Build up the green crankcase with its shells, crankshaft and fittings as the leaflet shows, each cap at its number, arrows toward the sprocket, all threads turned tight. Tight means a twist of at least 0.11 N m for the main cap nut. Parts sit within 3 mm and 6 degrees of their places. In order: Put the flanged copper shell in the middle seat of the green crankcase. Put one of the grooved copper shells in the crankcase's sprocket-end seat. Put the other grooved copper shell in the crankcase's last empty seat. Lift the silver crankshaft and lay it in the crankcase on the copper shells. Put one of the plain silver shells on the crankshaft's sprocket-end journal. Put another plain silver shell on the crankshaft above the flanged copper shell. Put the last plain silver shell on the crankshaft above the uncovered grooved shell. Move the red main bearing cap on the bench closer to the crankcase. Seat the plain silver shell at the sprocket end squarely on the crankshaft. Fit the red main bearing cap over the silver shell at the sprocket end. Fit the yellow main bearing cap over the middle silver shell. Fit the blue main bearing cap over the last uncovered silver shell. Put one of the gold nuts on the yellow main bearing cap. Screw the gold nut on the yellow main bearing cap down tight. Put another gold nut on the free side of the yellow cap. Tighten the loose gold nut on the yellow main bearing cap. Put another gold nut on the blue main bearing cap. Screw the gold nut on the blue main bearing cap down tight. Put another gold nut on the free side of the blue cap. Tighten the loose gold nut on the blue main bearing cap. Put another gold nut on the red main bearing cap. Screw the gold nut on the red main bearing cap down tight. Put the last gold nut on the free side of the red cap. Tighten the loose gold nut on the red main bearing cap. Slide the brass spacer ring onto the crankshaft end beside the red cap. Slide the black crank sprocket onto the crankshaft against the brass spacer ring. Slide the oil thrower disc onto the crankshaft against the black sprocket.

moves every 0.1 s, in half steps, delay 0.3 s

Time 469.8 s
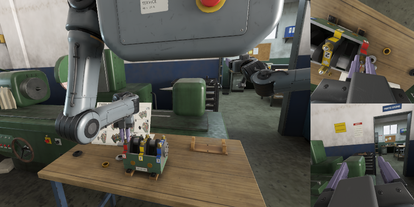C516 R601505464512481597599490486080e643510343 L455598437500600500403500526016e441540356

L502500500498606498500
L502500498498606498500
L502500498498606498500
L502500498498606500500
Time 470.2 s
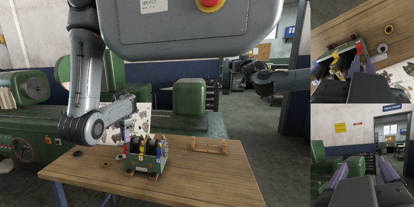C516 R601505464512481597599490486080e643510343 L455598437500600500444500583016e445540352

L502500498498606500500
L502500498498606498500
L502500498498606498500
L502500498498606500500
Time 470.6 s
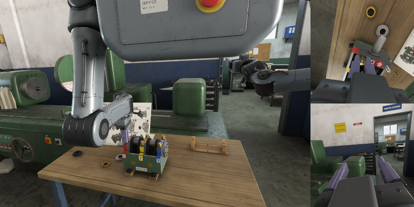C516 R601505464512481597599490486080e643510343 L455598437499600500532500595016e451539348

L503500496498606500500
L503500496496604499500
L503500496496606499500
L501500496498606500500
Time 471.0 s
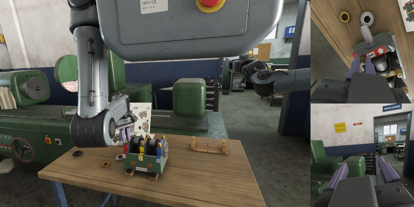C516 R601505464512481597599490486080e643510343 L455598437500600501591500541016e456539346

L501500496498606500500
L501500496498604502500
L501500496498580502500
L501500496498538500500
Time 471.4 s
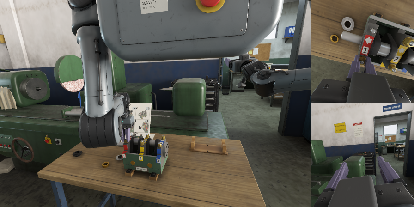C516 R601505464512481597598490486080e643510343 L455598437500600501596500472016e460539346

hold
hold
L500500498500500500500
hold
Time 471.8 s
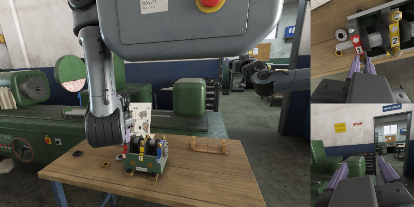C516 R601505464512481597599490486080e643510343 L455598437500600501572500431016e463539347

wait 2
L500500498500498500510
L500500498498498500509
L500498498
hold
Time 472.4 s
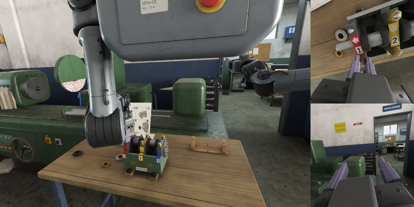C516 R601505464512481597599490486080e643510343 L455598437500600501571501430016e463539347

hold
hold
L498500500498494500500
L498498500500460502500
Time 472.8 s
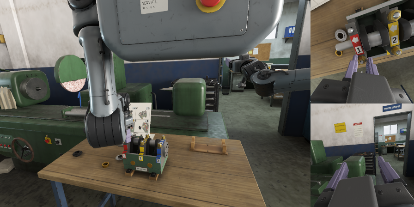C516 R601505464512481597599490486080e643509343 L455598437500600500572500430025e463539347

L500496500500418502500
L500496500500396500500
L502498500502392500500
L500500500502392500500
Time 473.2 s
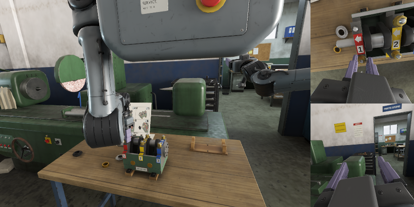C516 R601505464512481597599490486080e643510343 L455598437500600500585500448025e462539347

L498500500500392500500
L500500500500392500500
L500500500500392500500
L500500500500392500500
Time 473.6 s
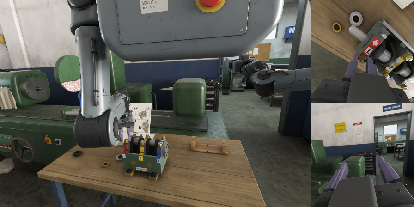C516 R601505464512481597599490486080e643510343 L455597437500600500596500528025e457539346

L502500500502392502500
L500500500502392502500
L498500500500392500500
L500500500500392500500
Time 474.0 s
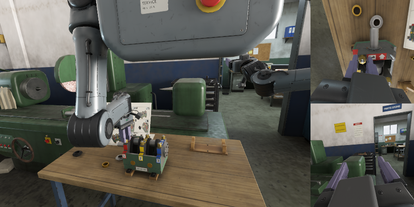C516 R601505464512481597598490486080e643510343 L455597437500600500534500594025e451539348

L502500500500392500500
L500500500500392502500
L500500500500392502500
L498500500502392500500
